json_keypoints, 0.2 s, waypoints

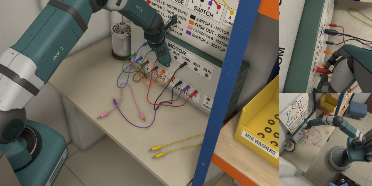R 722 -219 978, 76 22 -61, -46 -48 -74, 6, tips 15 32 106, 19 60 108, 6 45 63. Base. Camera -258 -393 1717, 69 19 -70, 27 -96 1
{"arm": {"points": [630.2, -244.9, 1051.5, 727.5, -212.6, 987.8, 715.6, -225.2, 968.4], "thumb": [15.1, 31.6, 105.8], "index": [18.6, 59.8, 107.6], "middle": [6.1, 45.3, 62.8]}, "base": [0.0, 0.0, 0.000]}

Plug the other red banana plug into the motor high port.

{"arm": {"points": [630.0, -244.9, 1051.5, 728.1, -211.9, 989.1, 714.6, -226.1, 967.3], "thumb": [16.6, 28.8, 106.7], "index": [17.5, 64.1, 107.3], "middle": [6.1, 43.2, 70.1]}, "base": [0.2, 0.0, 0.000]}
